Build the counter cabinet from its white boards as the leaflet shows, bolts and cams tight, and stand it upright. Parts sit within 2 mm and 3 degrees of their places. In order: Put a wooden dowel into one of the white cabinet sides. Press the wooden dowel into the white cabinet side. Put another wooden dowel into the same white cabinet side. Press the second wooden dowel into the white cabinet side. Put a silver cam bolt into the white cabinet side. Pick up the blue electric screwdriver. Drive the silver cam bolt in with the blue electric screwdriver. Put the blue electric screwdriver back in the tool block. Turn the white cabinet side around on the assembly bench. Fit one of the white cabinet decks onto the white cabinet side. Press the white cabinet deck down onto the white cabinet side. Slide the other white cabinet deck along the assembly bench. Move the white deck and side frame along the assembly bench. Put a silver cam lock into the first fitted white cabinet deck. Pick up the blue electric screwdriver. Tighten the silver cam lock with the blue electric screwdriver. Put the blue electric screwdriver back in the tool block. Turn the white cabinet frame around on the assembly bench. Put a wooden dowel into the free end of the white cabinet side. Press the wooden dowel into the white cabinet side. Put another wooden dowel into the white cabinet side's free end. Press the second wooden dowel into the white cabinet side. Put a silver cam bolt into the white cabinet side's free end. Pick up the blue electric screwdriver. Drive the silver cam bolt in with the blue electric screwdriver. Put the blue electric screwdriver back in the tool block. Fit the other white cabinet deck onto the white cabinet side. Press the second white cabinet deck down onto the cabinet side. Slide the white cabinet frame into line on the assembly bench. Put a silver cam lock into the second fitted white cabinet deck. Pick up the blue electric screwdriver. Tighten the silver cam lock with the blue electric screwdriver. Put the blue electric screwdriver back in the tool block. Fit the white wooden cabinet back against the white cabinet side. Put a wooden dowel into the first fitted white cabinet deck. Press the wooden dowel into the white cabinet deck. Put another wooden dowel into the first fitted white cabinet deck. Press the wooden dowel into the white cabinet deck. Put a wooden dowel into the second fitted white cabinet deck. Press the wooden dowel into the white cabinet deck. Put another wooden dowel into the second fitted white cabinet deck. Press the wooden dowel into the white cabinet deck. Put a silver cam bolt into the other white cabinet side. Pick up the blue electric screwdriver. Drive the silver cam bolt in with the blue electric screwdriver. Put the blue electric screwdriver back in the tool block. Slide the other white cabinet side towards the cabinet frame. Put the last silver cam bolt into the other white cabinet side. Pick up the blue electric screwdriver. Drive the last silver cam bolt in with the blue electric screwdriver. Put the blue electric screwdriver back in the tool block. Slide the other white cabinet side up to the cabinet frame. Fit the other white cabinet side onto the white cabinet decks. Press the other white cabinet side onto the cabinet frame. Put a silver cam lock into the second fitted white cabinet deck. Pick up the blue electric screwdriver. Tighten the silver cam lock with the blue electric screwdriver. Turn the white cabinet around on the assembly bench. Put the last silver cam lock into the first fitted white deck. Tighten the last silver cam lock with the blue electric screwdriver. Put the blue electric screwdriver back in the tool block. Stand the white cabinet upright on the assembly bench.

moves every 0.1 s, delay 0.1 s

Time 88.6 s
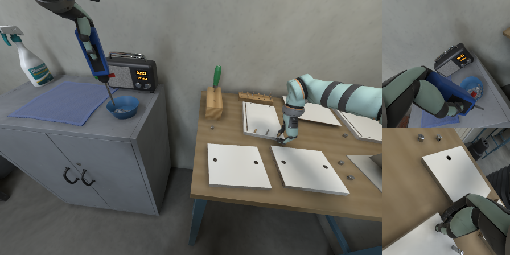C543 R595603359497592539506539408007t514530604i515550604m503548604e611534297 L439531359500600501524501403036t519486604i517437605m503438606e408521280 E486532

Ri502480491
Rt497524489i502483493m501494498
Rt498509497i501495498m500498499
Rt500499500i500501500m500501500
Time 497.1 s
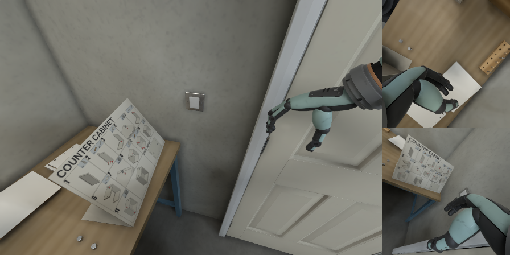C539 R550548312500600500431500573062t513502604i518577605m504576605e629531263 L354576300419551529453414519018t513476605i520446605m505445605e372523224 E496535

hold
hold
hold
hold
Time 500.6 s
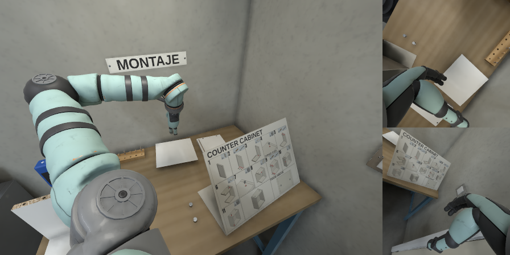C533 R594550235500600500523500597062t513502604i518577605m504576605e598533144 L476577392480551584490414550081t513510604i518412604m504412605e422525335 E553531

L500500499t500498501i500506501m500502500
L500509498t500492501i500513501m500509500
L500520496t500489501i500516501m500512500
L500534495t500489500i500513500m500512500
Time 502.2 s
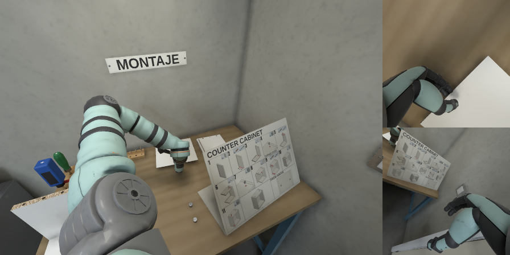C533 R594550234500600500523500597062t513502604i518577605m504576605e598533143 L477636390481550585489413549017t513477604i518448605m504447605e435543350 E553531

Lt500499500i500498500m500499500
Lt500500501
Lt499505502
L501498500
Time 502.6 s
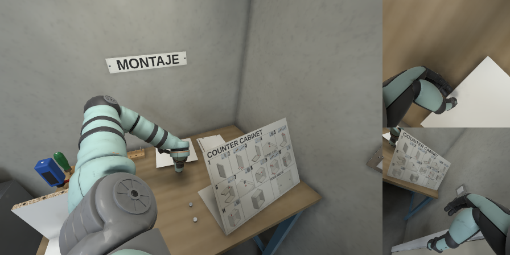C533 R594550235500600500523500597062t513502604i518577605m504576605e598533144 L477636390482550585489413549015t513474604i518447605m504446605e435543350 E553531

L501498500
hold
hold
L500501499
L500504499
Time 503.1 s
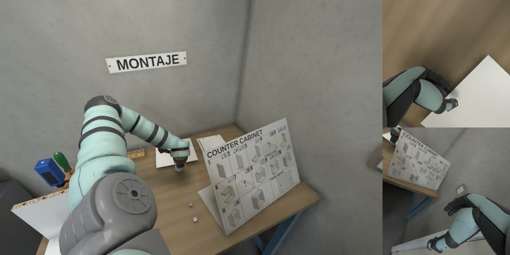C533 R594550235500600500523500597062t513502604i518577605m504576605e598533144 L477637390482550585489413549016t513475605i518446605m504446605e436543351 E553531

L500507500e505503503
L500508500e505503503
L499505502
L498504505
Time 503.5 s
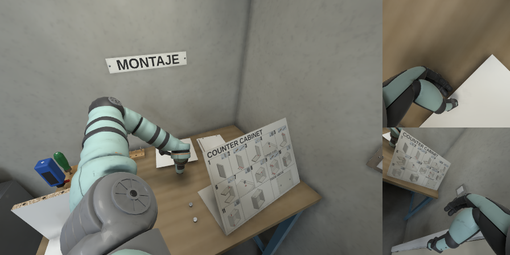C533 R594550235500600500523500597062t513502604i518577605m504576605e598533144 L477639391482550584489414549015t513475605i518446605m504449604e437544352 E553531

L497503509m499497501
L496503511m499496501
L496503511
L496503510m500495501
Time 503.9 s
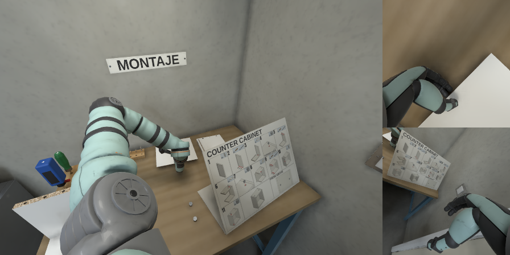C533 R594550235500600500523500597062t513502604i518577605m504576605e598533145 L477639394482551584488414550015t513475605i518446605m503449604e437545353 E553531

Lm500494502
hold
Lm500493502
hold
Lt500497500i500502500m500497501
Lt500495500i500504500m500498501
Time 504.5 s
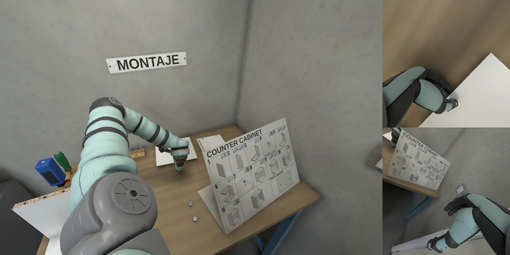C533 R594550235500600500523500597062t513502604i518577605m504576605e598533145 L477639395482551584488414550014t513475605i518446605m503449605e437545353 E553531

Lt500495500m500499500
Lt500495500i500504500
Lt500495500i500504500
Lt500495500i500505500
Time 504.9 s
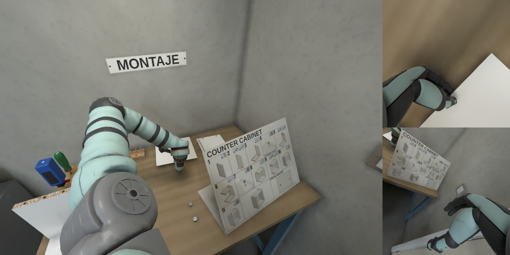C533 R594550235500600500523500597062t513502604i518577605m504576605e598533145 L477639395482551584488414550006t513469605i518451605m503450604e437545352 E553531

Lt500495500i500499500
Lt500498499i500501499m500499501
Lt501495497i500504498m500501500
Lt501494497i500506498m500502500
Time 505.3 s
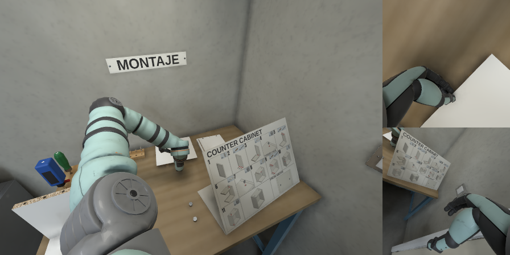C533 R594550235500600500523500597062t513502604i518577605m504576605e598533144 L476640395482551584488414550000t513464604i518453605m503451604e437545352 E553531

Lt500495498
Li499504499
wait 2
L498499502
L498493503499500500500
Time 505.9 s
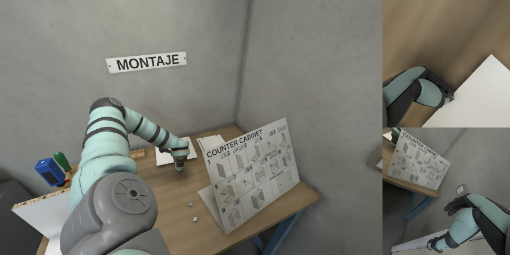C533 R594549235500600500523500597062t513502604i518577605m504576605e598533144 L476640395482551584489414549000t512462603i517454605m503453604e438545352 E553531

L498484503497500500500
L498473504495500499500
L498467504493500498500t501496499i500504499
L497465507492500498500t501495499i500505499m500501500
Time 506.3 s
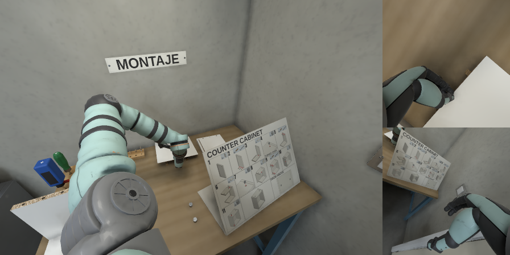C533 R594549234500600500523500597062t513502604i518577605m504576605e598533143 L476632396483556581488417555000t512462603i517454605m503452604e434539349 E553531

L497465510492500498500t501494498i500505498
L497466512492500499500t500502501i500501500m500500501
L497467513493500499500t500501501i500504500m500503501
L496469515493500498500m500504500
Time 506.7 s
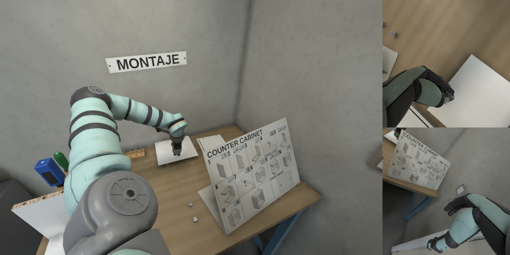C533 R594549235500600500523500597062t513502604i518577605m504576605e598533144 L475618400484566573486425565000t512463604i518454605m503453605e432534346 E553531

L495469517493499498500m500505500
L495469517492500498500t501495498i500504498m500502499
L496476514494500499500t501495499
L498488507i500503499
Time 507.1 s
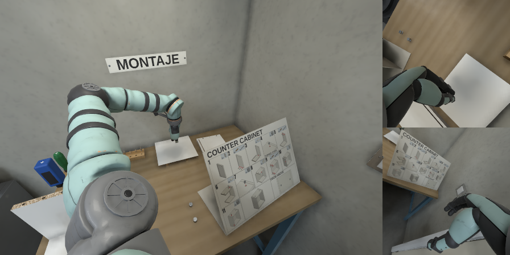C533 R594549234500600500523500597062t513502604i518577605m504576605e598533144 L473606408486575565483434573000t512464604i518457605m503457605e433533347 E553531

Lt501495499
hold
L499498499500500500500
L498487505496500499500
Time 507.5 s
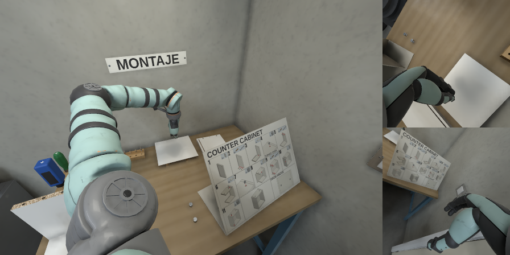C533 R594549234500600500523500597062t513502604i518577605m504576605e598533144 L473604409486575564483434573000t512463605i518456606m503456605e433534347 E553531

L497472513492500498500
L496466517490500498500
L496467517489500498500
L497472514490500498500
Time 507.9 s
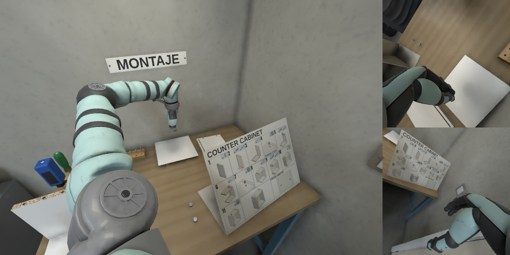C533 R594549234500600500523500597062t513502604i518577605m504576605e598533144 L472594414488583554482445581000t512463605i518456606m503456605e439535351 E553531

L498479510493500499500
L498486505496500500500
L499493501499500500500
hold
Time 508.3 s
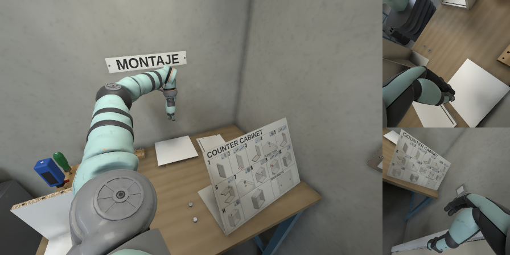C533 R594549234500600500523500597062t513502604i518577605m504576605e598533143 L471586418490589545481454586000t512463605i518456606m503456605e445536353 E553531

hold
hold
hold
L500499498
